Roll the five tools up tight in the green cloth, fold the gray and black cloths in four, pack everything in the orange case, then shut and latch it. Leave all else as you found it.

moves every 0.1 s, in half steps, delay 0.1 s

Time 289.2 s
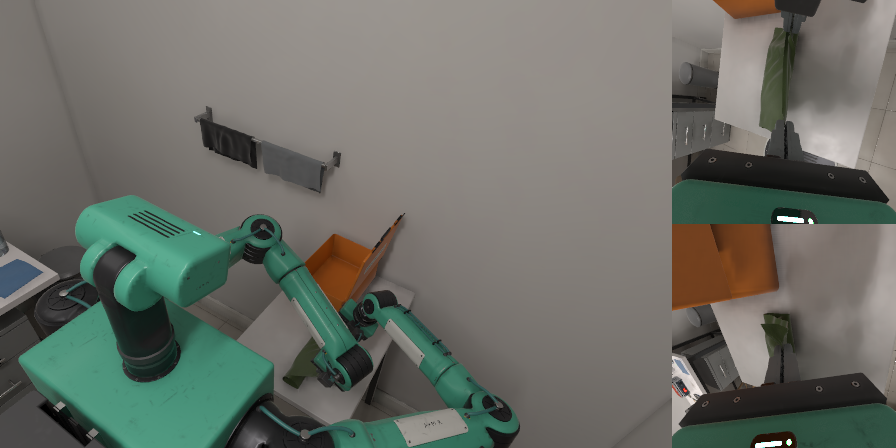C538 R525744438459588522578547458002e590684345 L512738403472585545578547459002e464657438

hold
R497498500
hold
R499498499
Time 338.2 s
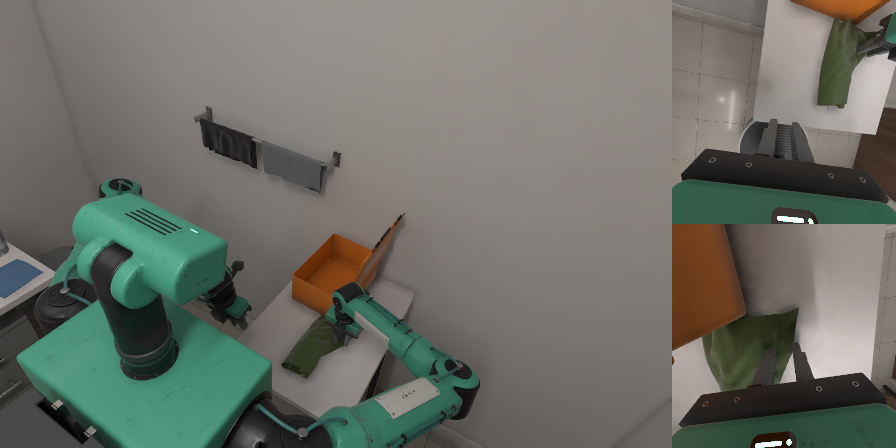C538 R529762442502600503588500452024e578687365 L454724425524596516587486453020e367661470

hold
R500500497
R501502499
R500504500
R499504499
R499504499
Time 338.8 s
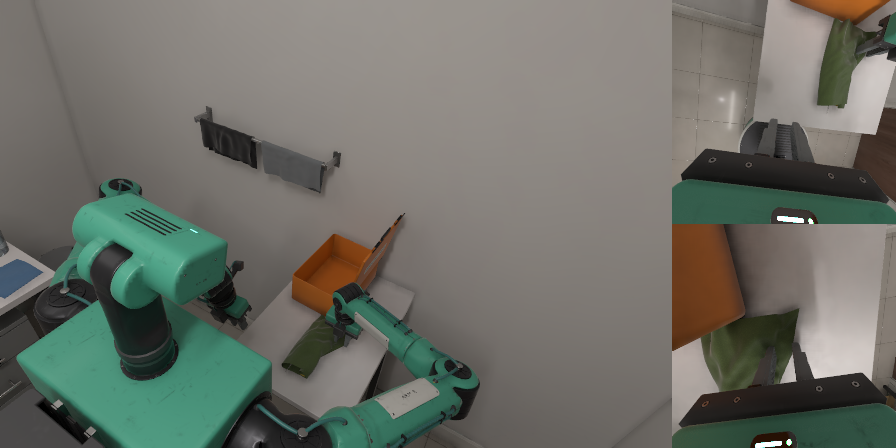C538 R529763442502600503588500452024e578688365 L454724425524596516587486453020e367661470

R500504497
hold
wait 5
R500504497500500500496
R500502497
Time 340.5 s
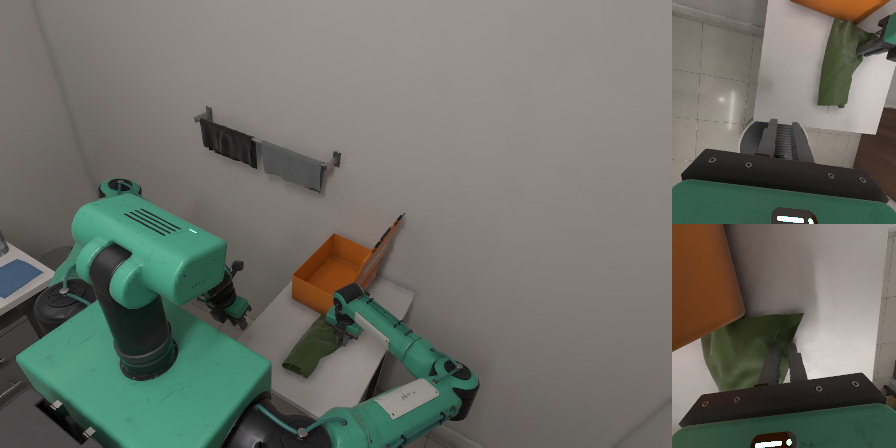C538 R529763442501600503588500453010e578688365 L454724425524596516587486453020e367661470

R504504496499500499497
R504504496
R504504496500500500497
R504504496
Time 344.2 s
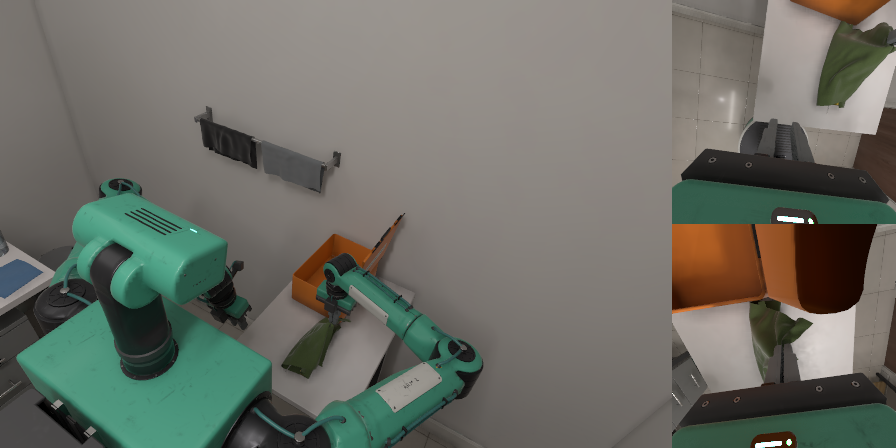C538 R519737442501600500588499452002e578676371 L454724425524596516587486453020e367661470

R480484503
R487490502
R497494500
hold
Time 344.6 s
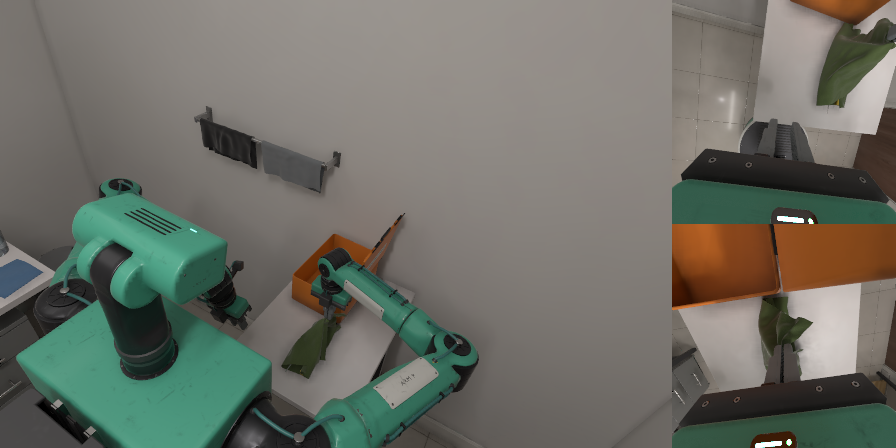C538 R516734444501600500588499452002e576675373 L454724425524596516587486453020e367661470

hold
hold
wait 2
R485494505499500499500
R468488511496500496500
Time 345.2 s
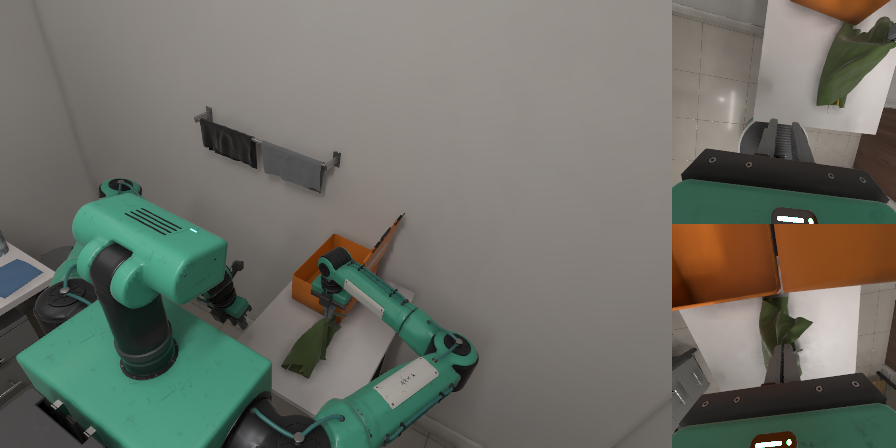C538 R516733444501600500588499452002e576675373 L454724425524596516587486453020e367661470

R461484515496500493500
R461484515497500494500
R461484515497500494500
R462486514497500494500
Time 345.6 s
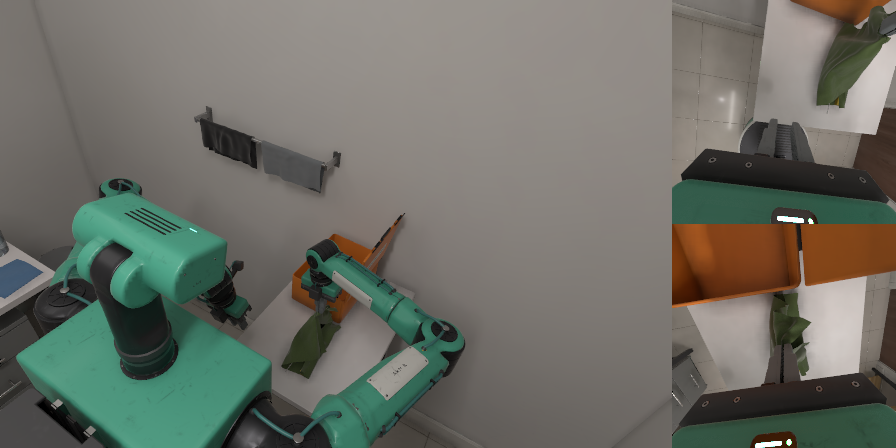C538 R508731447504600497588495453002e569674381 L454724426524596516587486453020e367661470

R464494515497500492500e460488539
R465502516496500490500e458488538
R464504518496500490500
R462504516497500492500
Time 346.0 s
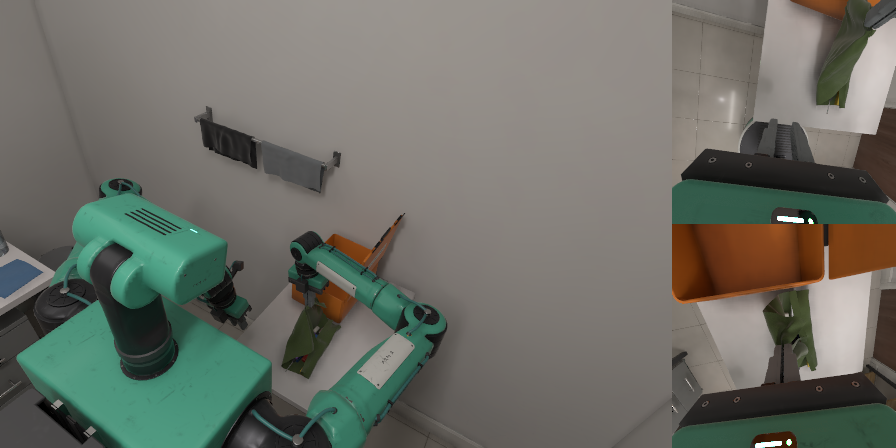C538 R500730451511599494587488453002e560671390 L454724425523596516587486453020e367661470

R464506515497498492500
R465508516496500490500
R466512518496500490500
R466518518496500490500
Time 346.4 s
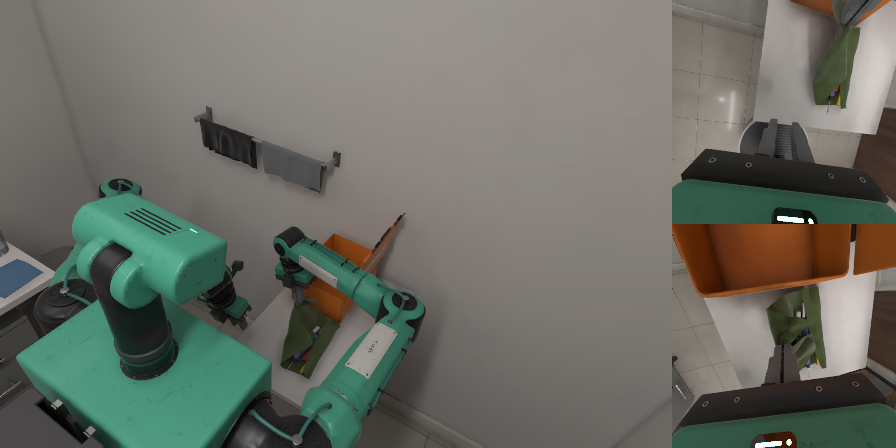C538 R492732455518598490586480453002e550671397 L454724425524596516587486453020e367661470

R469524518496500490500
R469524518494500489500
R469522518494500489500
R469522518496500490500
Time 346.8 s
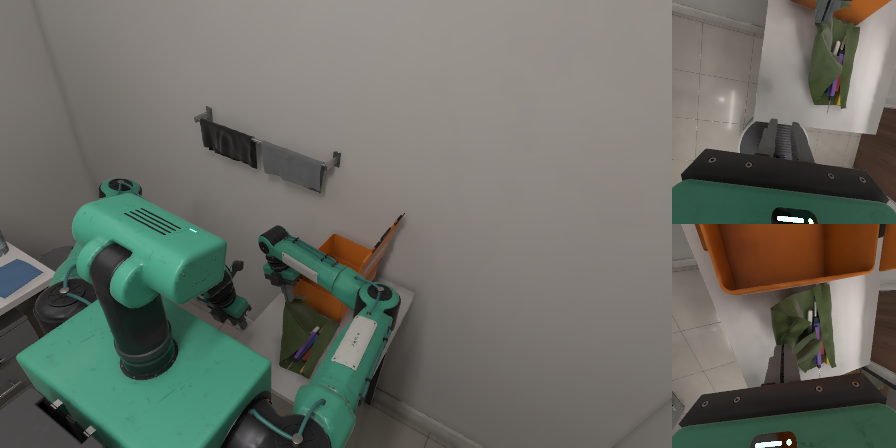C538 R485737460525596486584471455002e537673403 L454724425524596516587486453020e367661470

R475526515497500492500
R480530512498500493500
R483532512497498494500
R483530512497498494500e451510511
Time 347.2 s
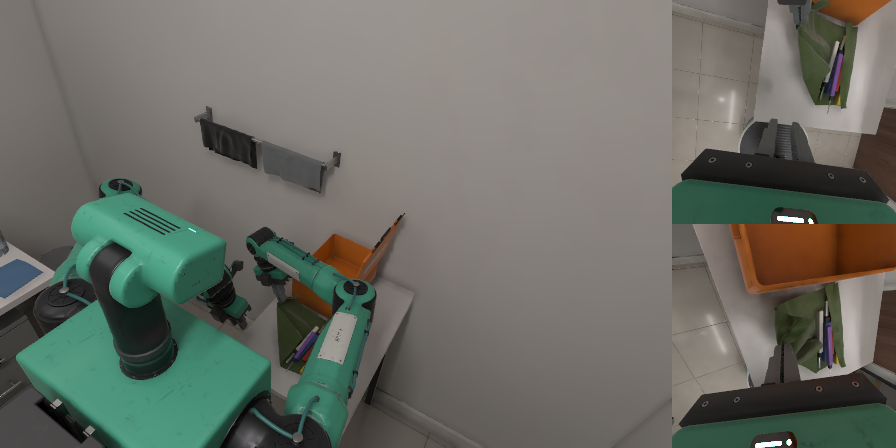C538 R479743464532593482582464456002e525676407 L454724425524596516587486453020e367661470

R483530512498500493500
R483528512498500493500
R490518504
hold
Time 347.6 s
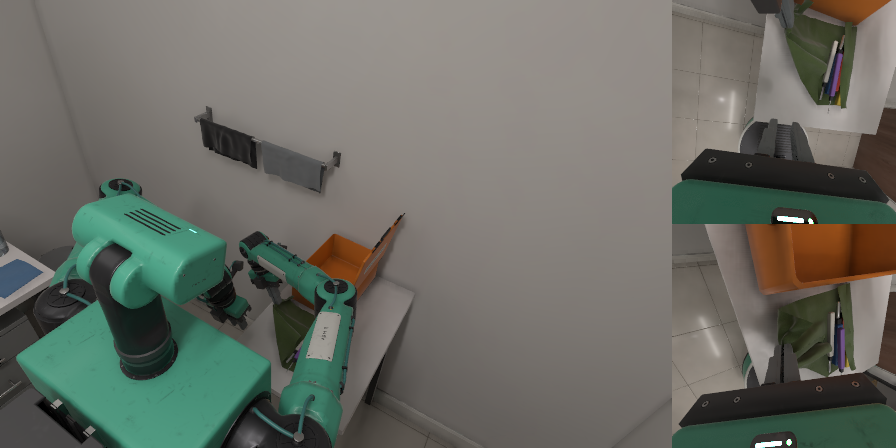C538 R475750467537591480580458457002e514679409 L454724425524596516587486453020e367661470

hold
hold
hold
R497510503502500504500
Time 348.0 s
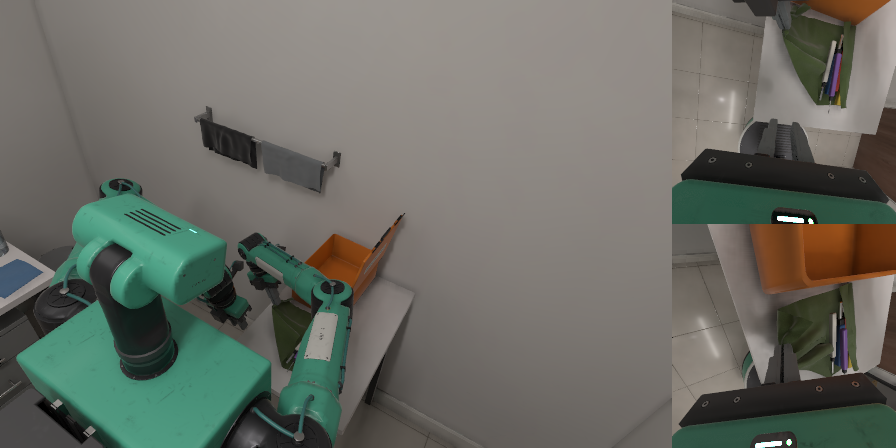C538 R475751467537591480580458457002e514679409 L454724425524596516587486453020e367661470

R496522507503500508500
R496526507504500510500
R495526509506500508500
R495526509506500508500
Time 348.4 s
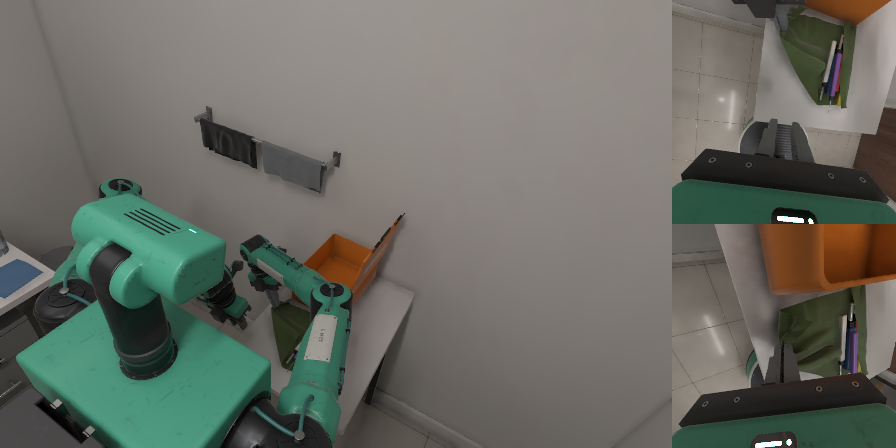C538 R474755469532593482582463456002e513682409 L454724425524596516587486453020e367661470

R494524506506500508512
R497514503
hold
hold
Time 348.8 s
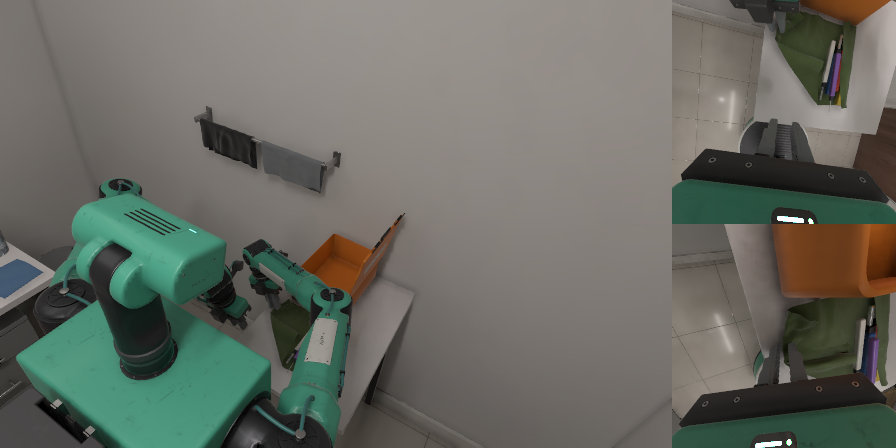C538 R473760471528595485584469455014e513685408 L454724425524596516587486453020e367661470

hold
hold
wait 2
R499496499500500503503
R490492502503500506500
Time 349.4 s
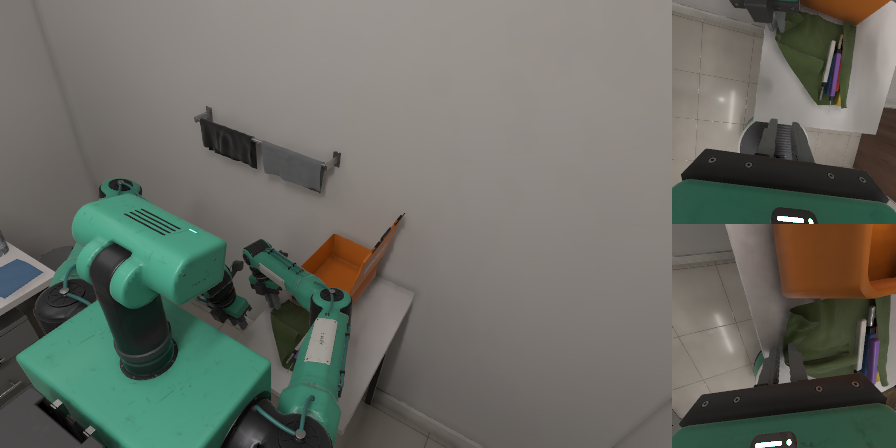C538 R473760471527595485584469455014e513685408 L454724425524596516587486453020e367661470

R482490507506502508500
R478486509506500511500
R479484508507500513504
R494474494507500513500e530490498
